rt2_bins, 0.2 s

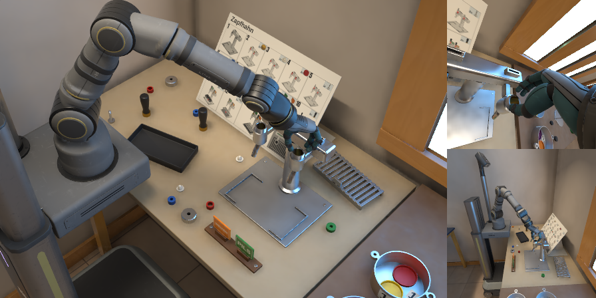R 405 -381 264, 0 0 -100, 80 -60 0, 27, tips 13 20 104, 20 58 105, 5 59 105. Base. Camera -339 -879 1198, 48 48 -73, 72 -70 1

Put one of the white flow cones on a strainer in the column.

0 128 128 134 128 128 128 170 128 128 128 128 128 128 128 128 128 128 128 128
